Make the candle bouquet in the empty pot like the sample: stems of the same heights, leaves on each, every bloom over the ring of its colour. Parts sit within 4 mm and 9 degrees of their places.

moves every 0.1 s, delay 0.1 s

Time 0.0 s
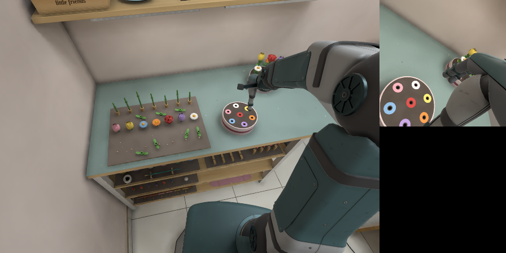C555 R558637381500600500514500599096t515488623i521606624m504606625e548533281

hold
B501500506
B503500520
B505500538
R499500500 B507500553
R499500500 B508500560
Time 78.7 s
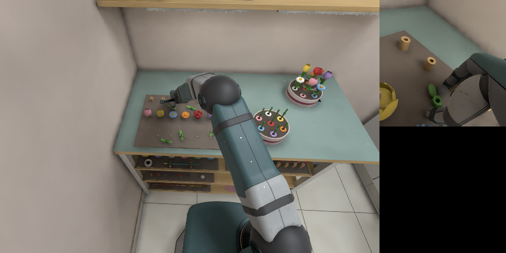C555 R474692416479598498490500599017t515525624i515570626m506543574e516581329

Rt500504500i500494500
Rt500504500i501494500
Ri501494500
Rt500503500i501494500
Rt500504500i501494500
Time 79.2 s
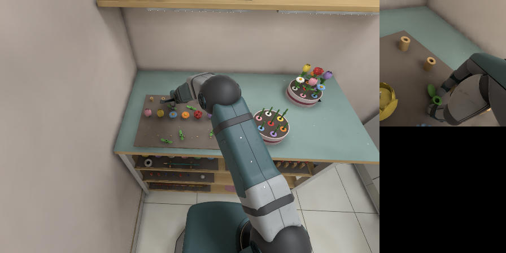C555 R474692416479598498490500599006t515531624i516560626m506543574e516581329

Ri501494500
Rt500501500i500497499
Rm500500498
Rt500501499
Rm500500498
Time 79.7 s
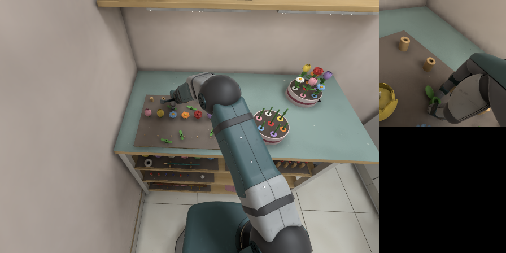C555 R474692416479598498490500599004t515531625i516557626m506544573e516581329

hold
hold
R503488499
R507476497
R519471492500502500500
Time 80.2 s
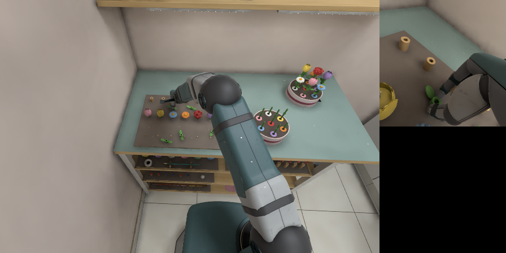C555 R475688416479598498490500599005t515531624i516557626m506544572e517577327

R532472487500504500500
R542474484500506500500
R547477481500507500500
R549480480499507500500
R550482480499508500500
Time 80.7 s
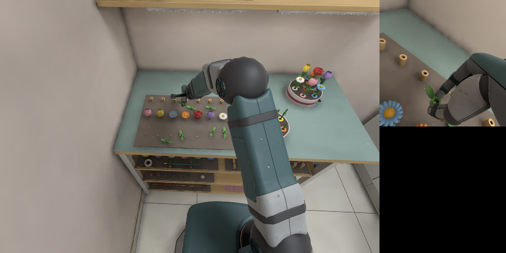C555 R494674408479598501499499600005t515531624i516557626m506544572e527559319

R551483480499508500500
R552484480499508499500
R552486480500509499500
R553487480500510500500
R553488480499510500500
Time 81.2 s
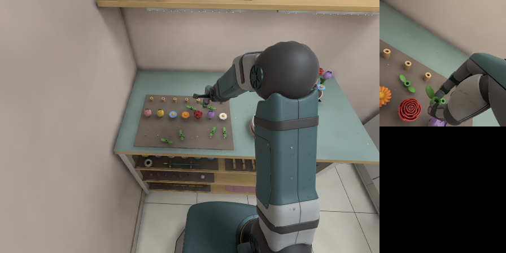C555 R521666397479598504515499599005t515531624i516557626m506544572e539547308

R553489479499510499500
R554490479500511499500
R555491479500511500500
R555493479499512500500
R555495479499512500500
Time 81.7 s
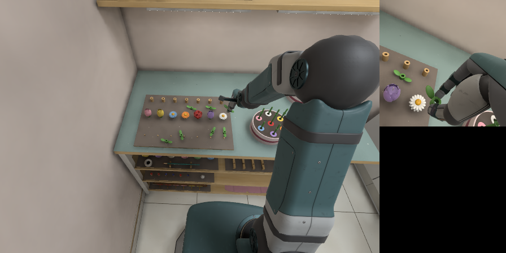C555 R549660386480598508535500594005t515531624i516557626m506544572e549540298

R555496479500512499500
R555498479500512499500
R555500479500513500500
R552502480499513500500
R542506484499510500500
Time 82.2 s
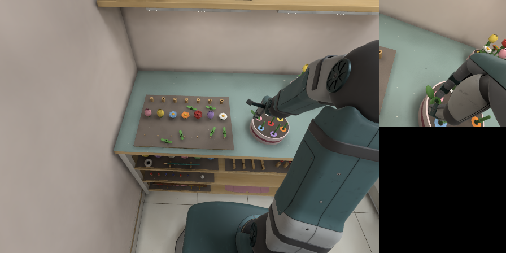C555 R576659374482598512556500583005t515531624i516557626m506544572e557538291

R529509489500506499500
R516507494500503499500
R507503498
hold
hold
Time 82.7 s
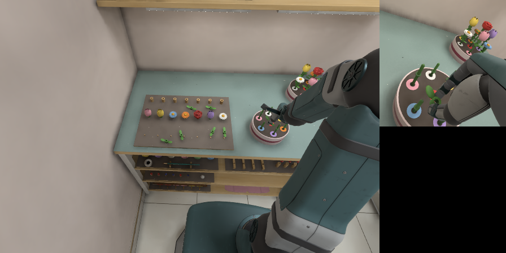C555 R587662371484598513563500578005t515531624i516557626m506544572e560539292

hold
hold
R495503505500498500500
R490507509500497500500
R491509509
R495510505500499500500
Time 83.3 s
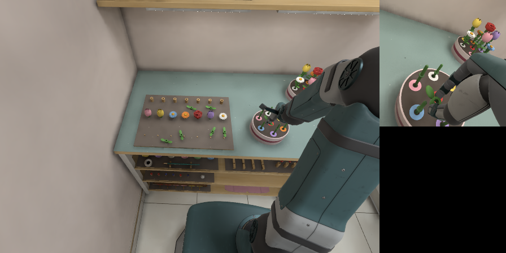C555 R584664373483598512560500580005t515531624i516557626m506544572e560541295

R498511502
R499514500
R499516501
R500517500
R500511500
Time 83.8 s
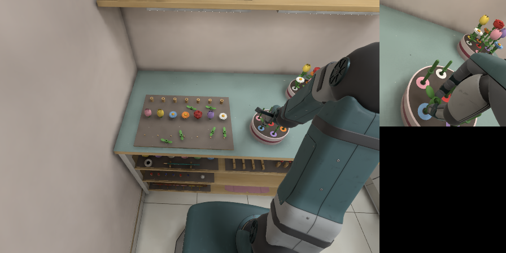C555 R583671374483598512560500580005t515531624i516557626m506544572e562545301

hold
hold
R500500500
Ri500499500m500500499
Rt500501500i500499500
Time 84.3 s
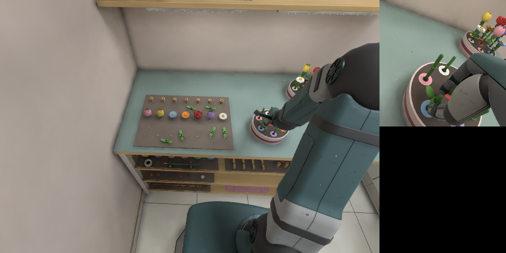C555 R583673374483598512560500580005t515531624i516557626m506544572e562545302

Rt500499500i500501500m500500501
Rt500496500i500503500m500500501
Rt500494500i499505500
Ri499509500m500500501
Rt500499500
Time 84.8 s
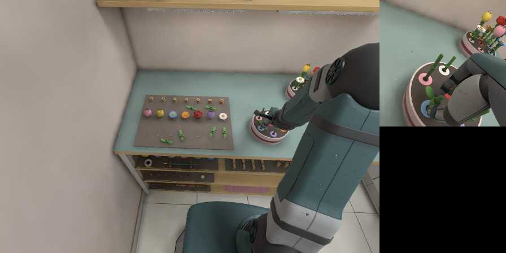C555 R583673374483598512560500580011t515526624i515561626m506544573e562545302

Rt500502500i500505500m500500501
Rt500502500
R502501497m500500501
R504501495500501500500
R504501494
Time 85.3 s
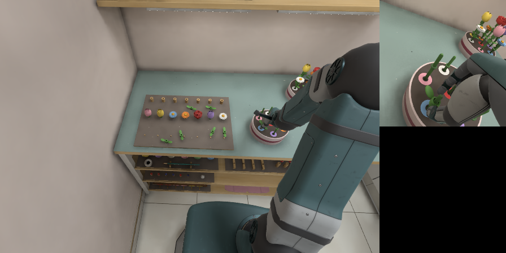C555 R584673373483598512560500580013t515527624i515567626m506544574e563545302

R504500495500501500500
hold
hold
hold
R500489500
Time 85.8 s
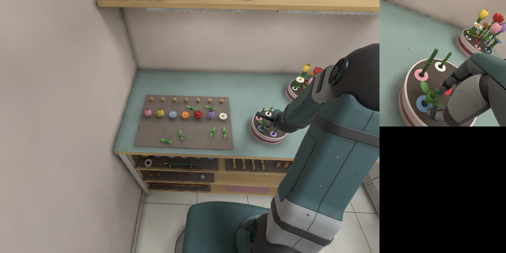C555 R585673372484598513561500579013t515527624i515567626m506544574e563545301

R499477500500499500500
R492471500500496498500
R484474501499491496500t500499500
R477487502498488495500
R473500503498486494500
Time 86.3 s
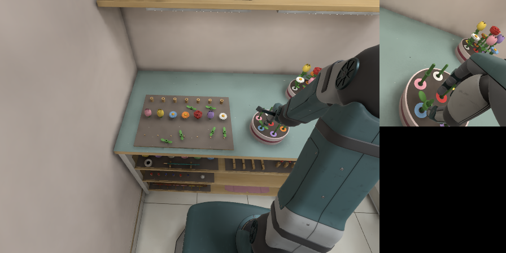C555 R581662372487599511554498584014t515527624i515567626m506544574e557539293

R472507503498485493500
R471510503498484493500
R470510503499485494500
R470510503499485494500
R471510502499484493500
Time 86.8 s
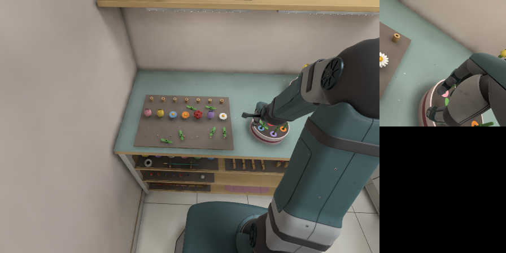C555 R566666373497600505528496596014t515526624i515567626m506544574e553540297

R471510502499484493500
R471510502499485494500
R471511502500485494500
R470510502500485494500
R470510501500485494500
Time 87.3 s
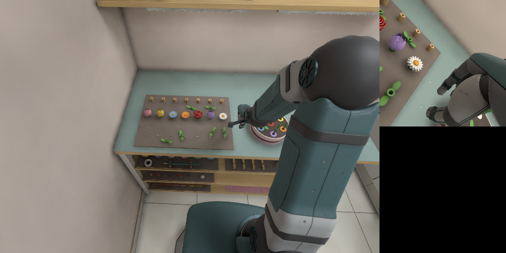C555 R552672374508600504498496600014t515526624i515567626m506544574e548543302

R471510501501484493500
R471510501501484493500
R471511501500485494500
R471510501500485494500
R471510501501485494500
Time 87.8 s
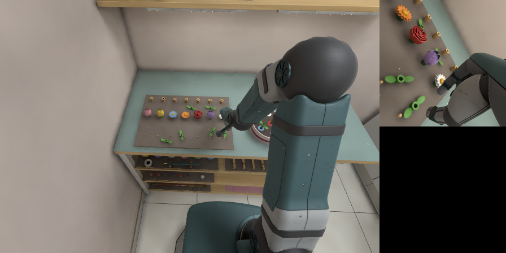C555 R538677375519598509469498595014t515526624i515567626m506544574e541546307

R471510501502485494500
R475509501501487494500
R481507501501490496500
R489504500501495498500
hold
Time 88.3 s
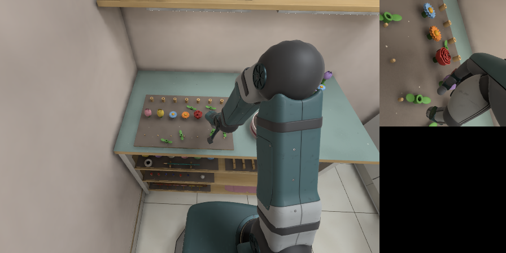C555 R526682376526595516448500585014t515526624i515567626m506544574e536550310

hold
hold
R500509501i500501500
R501519502
R501524501
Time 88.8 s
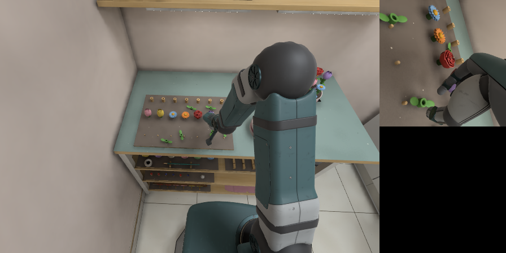C555 R526686376526595516448500585014t515526624i515567626m506544574e535553314

R501521500
R500512500500500500500
R500504500
hold
Rt500505500i500494500
hold
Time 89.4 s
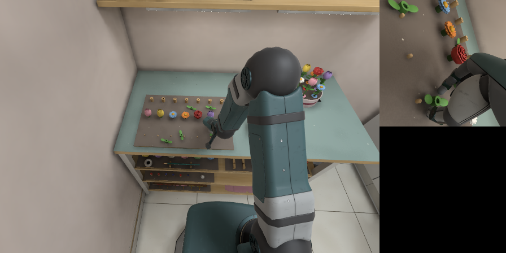C555 R526692376526595516448500585014t515526624i515567626m506544574e534557318

Rt500505500i500493499
Rt500504500i501493499
Rt500504500i501494500
Rt500504500
Rt500501499i500499499m500500499
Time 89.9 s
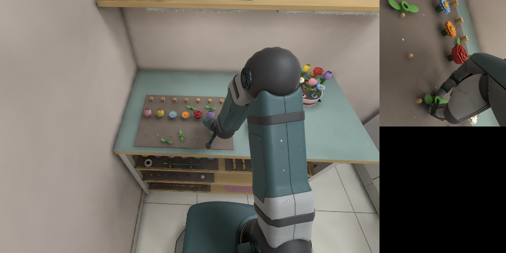C555 R526692376526595516448500585004t515532625i516559626m506544574e534557318

Rt500501499m500500498
R500499500
R502491502m500500498
R505483505500501500500
R515480514500504500500
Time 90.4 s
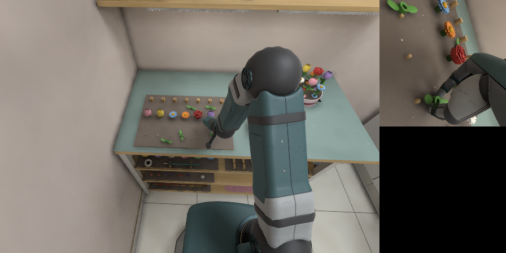C555 R526689377527595516448500585004t515532624i516559625m506544572e535554315

R526481523500507500500
R534483528500508500500
R539484529500509500500
R542484526500509500500
R543484523500509500500
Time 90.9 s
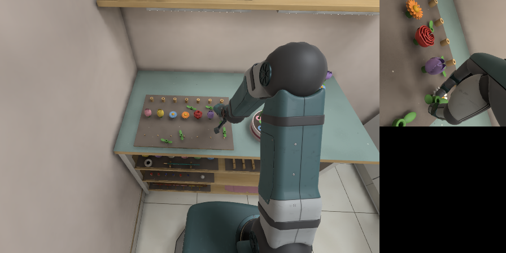C555 R542680389528595512460500592004t515532624i516559625m506544572e544552314

R545484520500509500500
R547484516500509500500
R548484513500509500500
R549484510501509499500
R550484507501509499500
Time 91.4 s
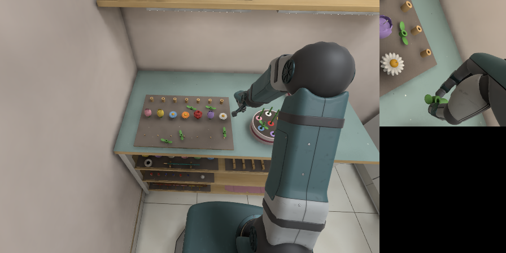C555 R566671398530595507476500597004t515532624i516559625m506544572e554551312

R550485503500509500500
R549485500500509500500
R546486499500508500500
R537489498500506499500
R527493497500505499500
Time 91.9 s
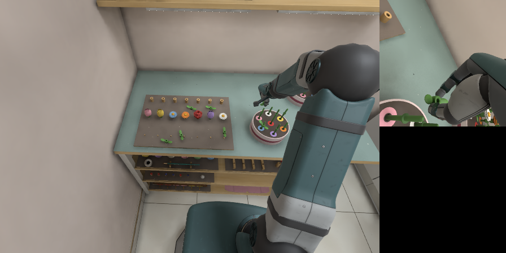C555 R591663399530595502492500600004t515532624i516559625m506544572e562550309

R515496498
R506499499500501500500
hold
hold
R500504494
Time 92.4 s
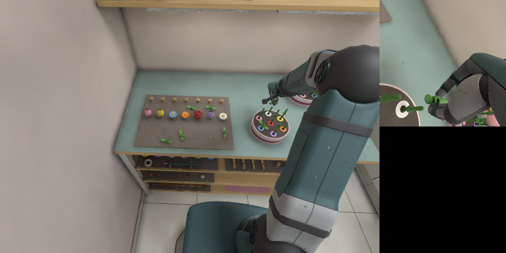C555 R596662399531595501496500600004t515532624i516559625m506544572e563550309

R500508489
R500509491500501500500
R501510496
R500512499
R500514500
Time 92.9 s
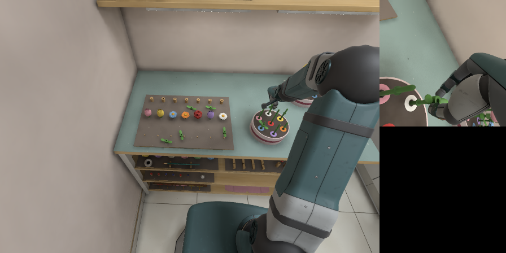C555 R596666395531595501496500600004t515532624i516559625m506544572e564551310

R500515500
R500516501
R500510501
R500503500
hold
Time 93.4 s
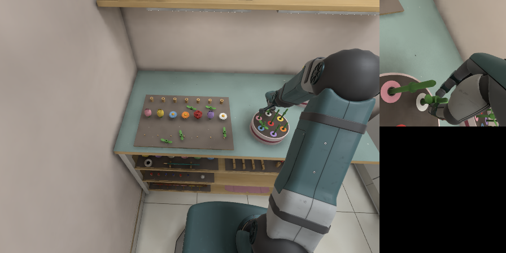C555 R596673396531595501496500600004t515532624i516559625m506544572e565555313

hold
hold
Ri500499500
Rt500501500
Rt500499500i500501500
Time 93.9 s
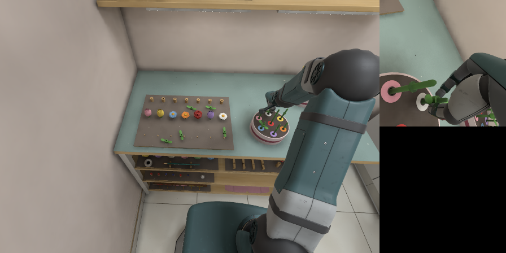C555 R596673396531595501496500600004t515532624i516559625m506544572e565554313

Rt500496500i500503500
Rt500496500i500504500
Ri500505500
Ri499504500m500500501
Rt500499500i499503500m500500502
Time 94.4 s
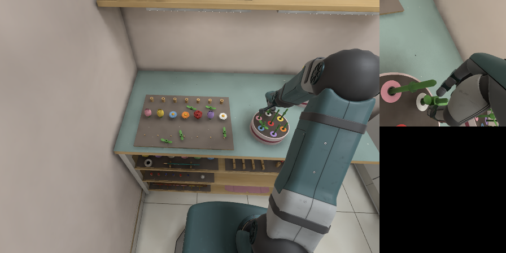C555 R596673396531595501496500600011t515528624i516564625m506544572e565554313

hold
R504501500i500501500
R508501500500501500500
R509501499500502500500i500501500
R508500498
R507499496500501500500
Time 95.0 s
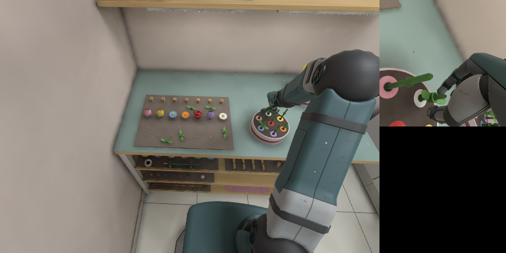C555 R599673395531595501498500600012t515528624i515566625m506544574e567555313

R506499495500501500500
R503500496500501500500
hold
hold
hold
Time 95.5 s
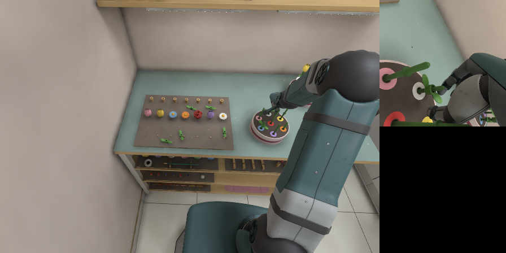C555 R601673394531595500500500600013t515528624i515566625m506544574e567555312

R500489500
R497478502500500501500
R487476508501501503500
R478481514502502505500
R473489518503502506500
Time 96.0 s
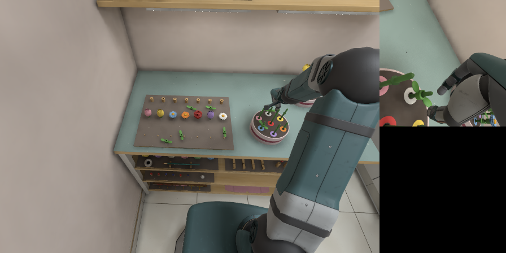C555 R597665396528596501501499600013t515528624i515566625m506544574e564551309

R471495518503502506500
R470498518503502507500
R469499517502503507500
R469500516502503507500
R468500515502503507500
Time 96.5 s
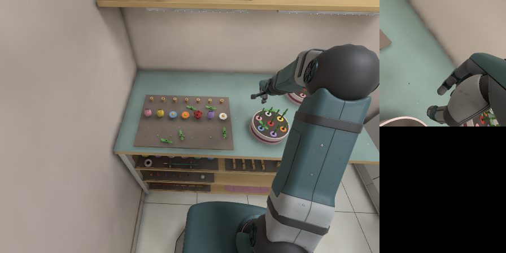C555 R581663406516599504506495600013t515528624i515566625m506544574e558552312

R468501514502503507500
R468502513502503507500
R467503512502502507500
R467504511502503507500
R466505510502503508500
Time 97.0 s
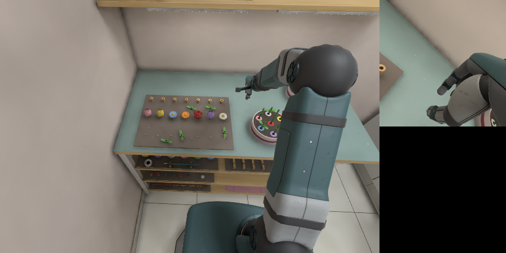C555 R564664413504600507511492599013t515528624i515566625m506544574e553555316

R466506509502503508500
R466506508501503507500
R466507507501502507500
R465508505501503508500
R465508504501503508500
